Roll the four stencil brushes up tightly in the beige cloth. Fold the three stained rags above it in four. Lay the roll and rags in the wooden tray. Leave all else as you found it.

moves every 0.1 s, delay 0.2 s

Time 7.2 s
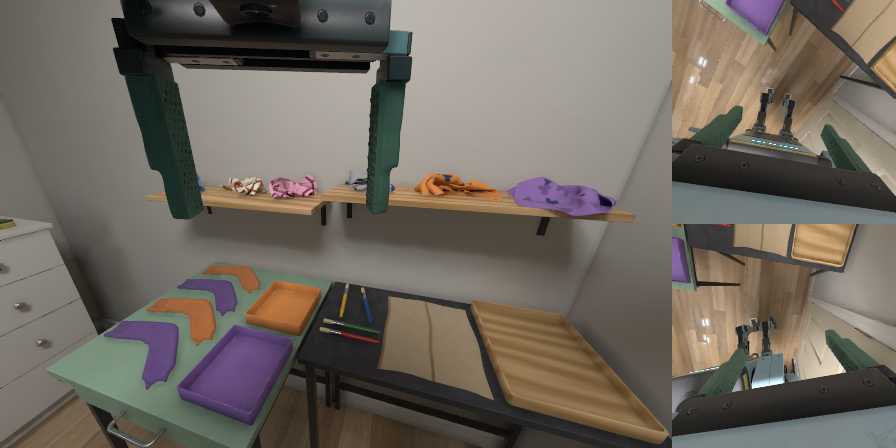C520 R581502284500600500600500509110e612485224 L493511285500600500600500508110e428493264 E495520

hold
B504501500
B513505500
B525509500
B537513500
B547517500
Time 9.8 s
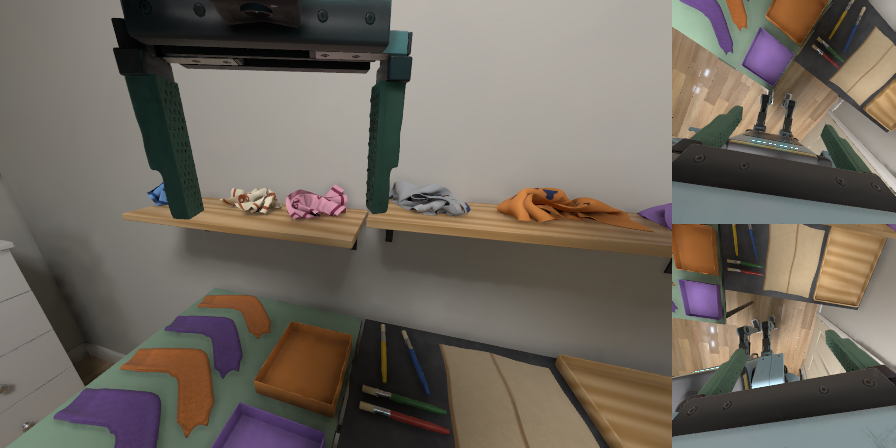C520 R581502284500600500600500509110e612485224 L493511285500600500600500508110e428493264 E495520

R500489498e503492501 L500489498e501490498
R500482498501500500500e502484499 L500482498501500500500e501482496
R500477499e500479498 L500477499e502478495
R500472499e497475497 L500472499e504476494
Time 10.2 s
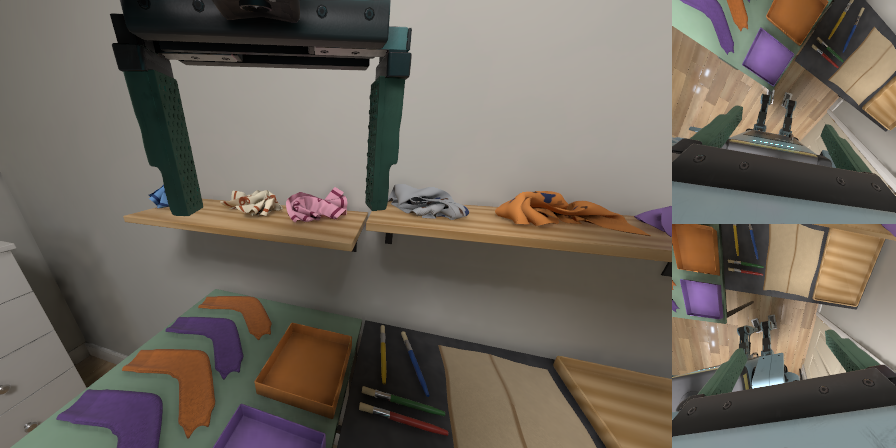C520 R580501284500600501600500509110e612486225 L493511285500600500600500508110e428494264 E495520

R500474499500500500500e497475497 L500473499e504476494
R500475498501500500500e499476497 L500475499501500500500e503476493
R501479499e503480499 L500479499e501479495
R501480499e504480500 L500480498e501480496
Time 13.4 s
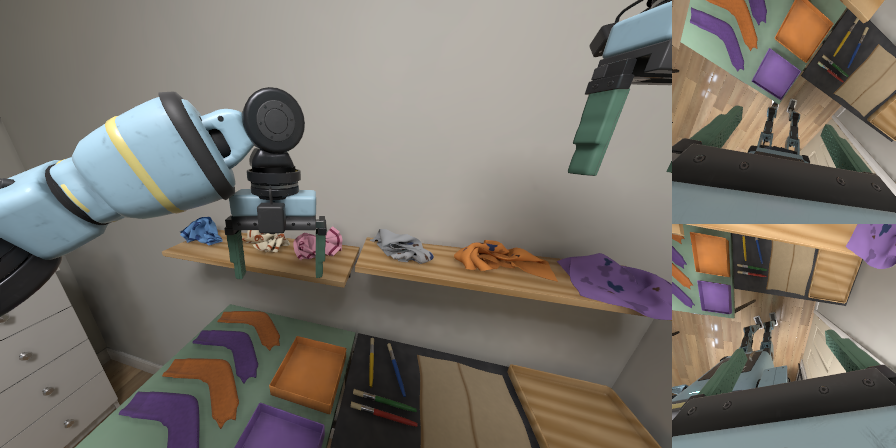C520 R578508309500600500600500509110e610490249 L479552327497600500600503506110e418524292 E495520

L484554509503500500500e481547505
L484553506503500500500e481548501
L485552502503501500500e482547496
L486555499503501500500e482549493
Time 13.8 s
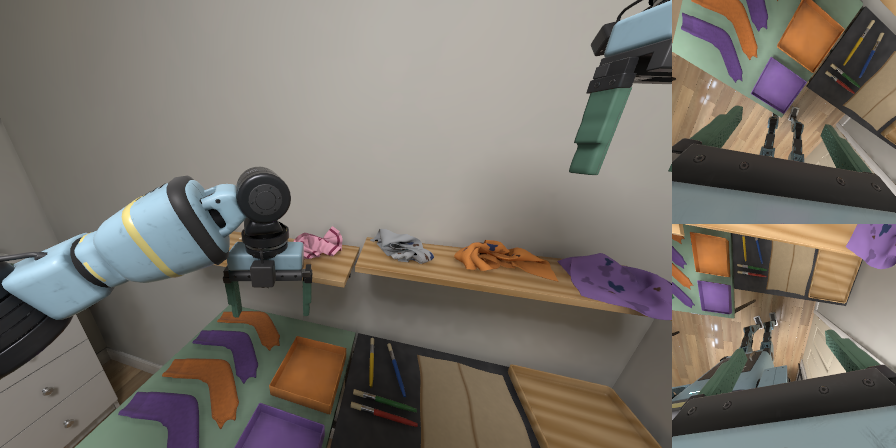C520 R578508308500600501600500509110e610490248 L472577331496600505600503506110e408548295 E495520

L486551497504500499500e483547490
L486549494504499499500e483546487
L486546491504499500500e484543484
L487543489504500500500e485540482
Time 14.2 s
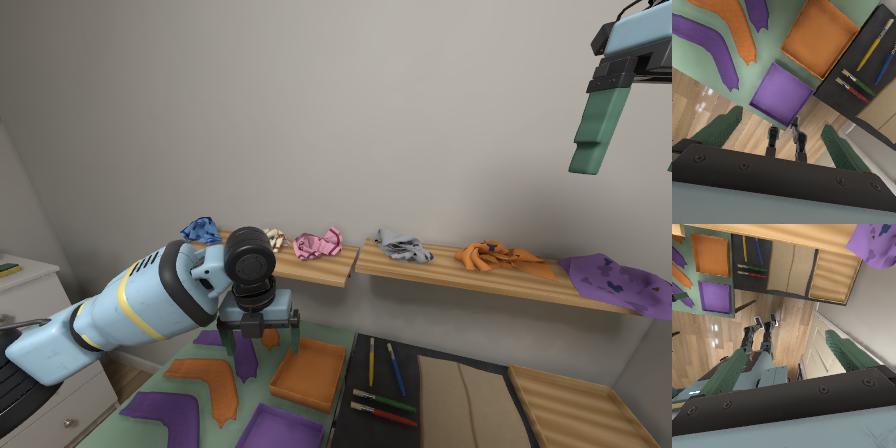C520 R578508309500600500600500509110e610490249 L465600330498599510600502506110e401569291 E495520

L488539488504500500500e486537480
L488537486504499500500e487534478
L489532486504499500500e488530477
L490529485504499500500e489527477
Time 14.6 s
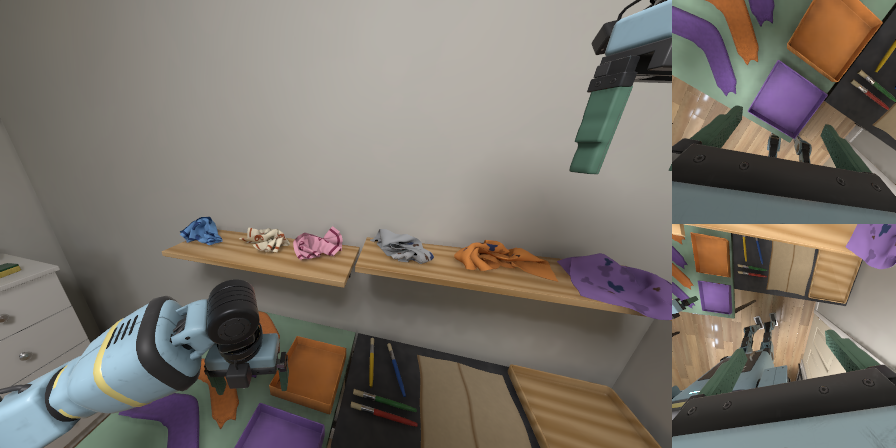C520 R578508308500600500600500509110e610490249 L461616326498599515600501506110e396582285 E495520

L491524485504499500500e490524479
L491521486503500500500e491520480
L492517487503500500500e492517481
L494513489503499500500e494513483
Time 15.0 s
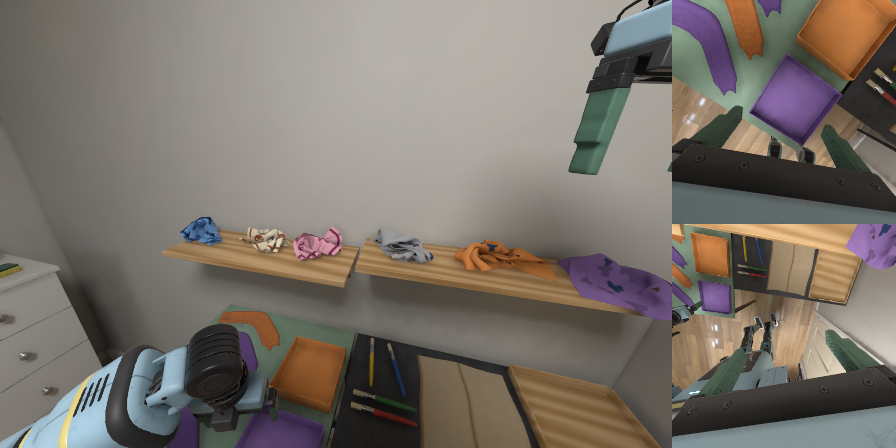C520 R578508309500600500600500509110e610490249 L456629319498598521600500508110e390596273 E495520

L495512490502499500500e495511486
L496509492502500501500e496508489
L497507494e497506492
L498503497e498503495
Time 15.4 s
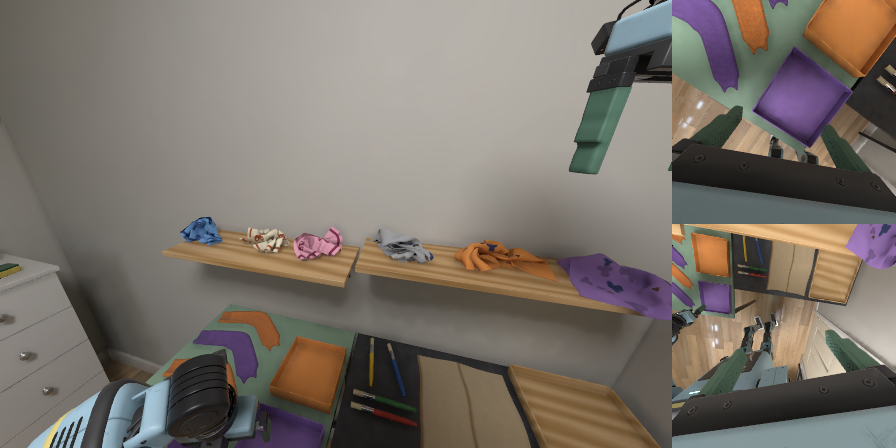C520 R578508309500600500600500509110e610490249 L453634315498597525600500509110e388600268 E495520

hold
hold
L500500500
R498504500499502503500
R497508501497504506500
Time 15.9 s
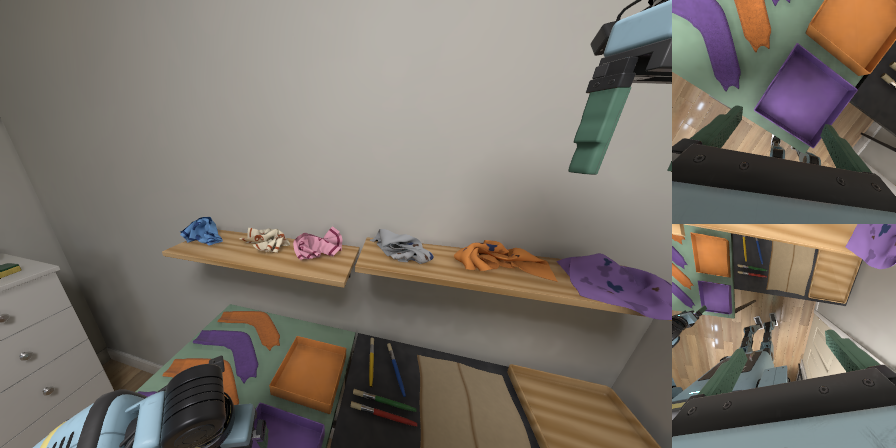C520 R578508309500600500600500509110e610490249 L453635314498597526600500508110e387602266 E495520

R496513501496506509500
R494517502495508511500
R493519502495508513500
R493519502495508513500
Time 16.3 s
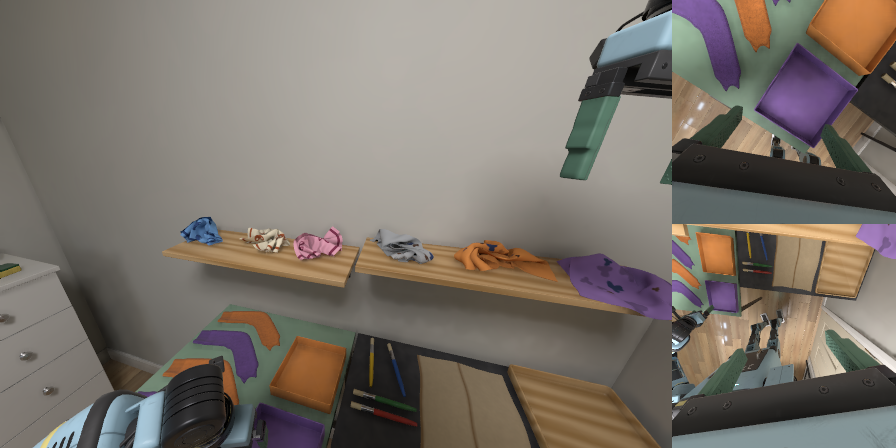C520 R577512309490599496599510502110e614493250 L453635314497597525600500508110e387602266 E495520

R494517502494509513500
R493517502494509513500
R493515501494509512500
R493512500493509511500
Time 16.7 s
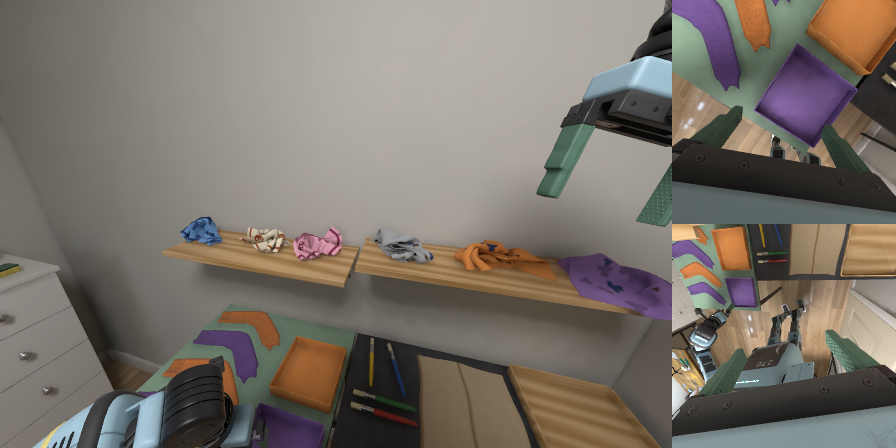C520 R574519310472596492596527490110e619497251 L453635314497597526600500508110e387602266 E495520

R492511500492508511500
R492511501492508511500
R492510501492509511500
R493510500491509511500
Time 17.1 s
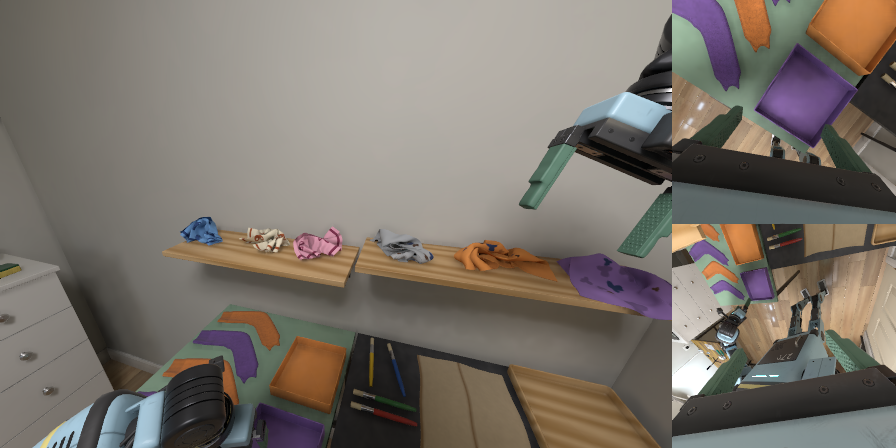C520 R571525310455588487587541474110e624503251 L453635314497597526600500508110e387602266 E495520

R492510499491509511500
R492509500492509510500
R494507501494507508500
R496505501496505506500
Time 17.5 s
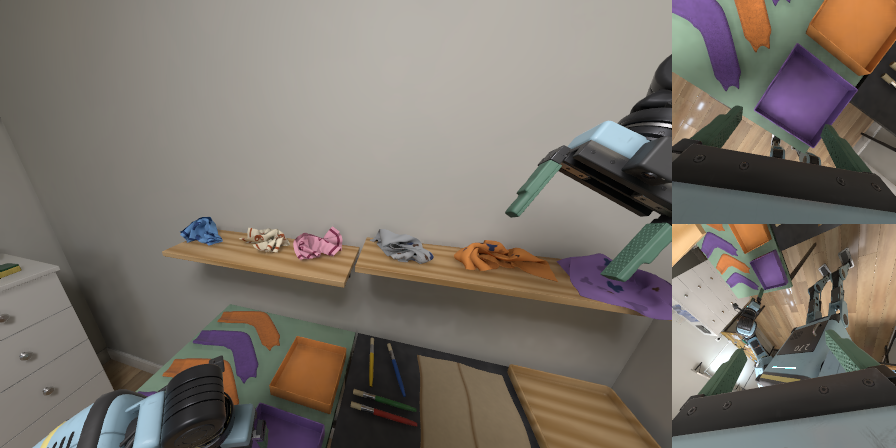C520 R566531310437576483573551455110e630510251 L453635314497597525600500508110e387602266 E495520

R498502500498502504500
hold
R500500500500500500500
hold
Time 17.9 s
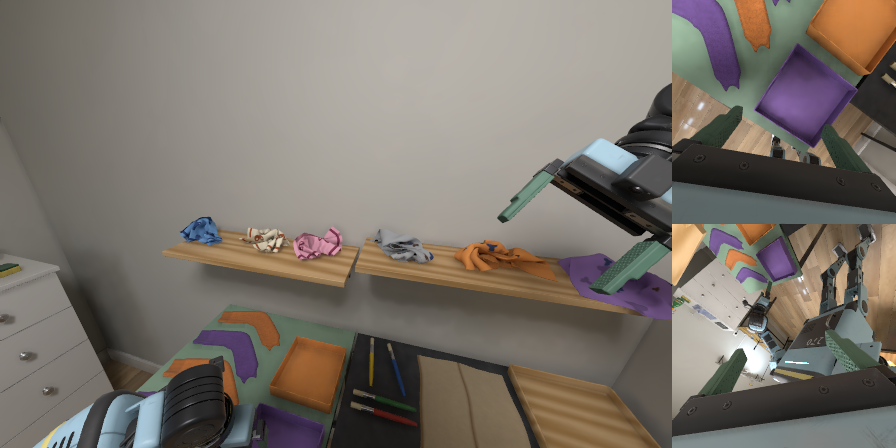C520 R565532310430570483566554448110e631513251 L453635314497597525600500508110e387602266 E495520

hold
R500501501500501500500
R501501502499502500500
R502502502498504500500
R503504504497507500500
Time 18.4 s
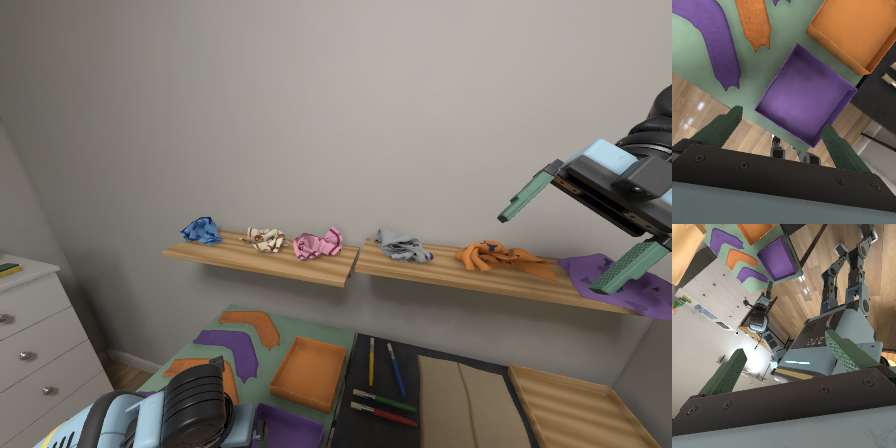C520 R565532311430569484566554447110e632513251 L453635314497597526600500508110e387602266 E495520

R503506505496510500500
R504507507495512501500
R505507508494513501500
R506509510492515501500
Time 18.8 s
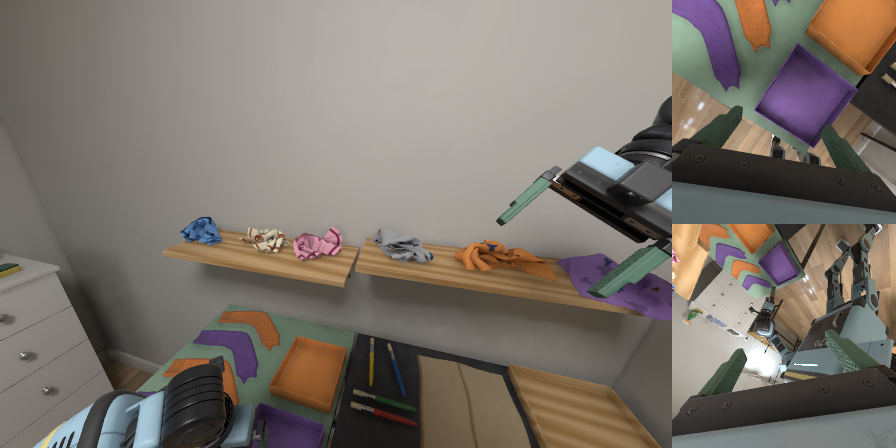C520 R566534312428569489558551437110e633514249 L453635314497597526600500508110e387602266 E495520

R507511511491518502500
R508512511490520503500
R508513512489521504500
R508514514488522505500
